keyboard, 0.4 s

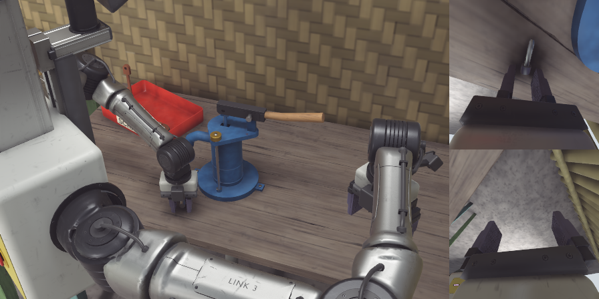R 243 726 710, 0 100 0, 62 0 -79, 94. L -160 1062 1119, 0 100 1, 100 0 -4, 31. Base. Camera 1083, -3 62 79, 100 4 0

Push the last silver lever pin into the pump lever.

L> f5 x24
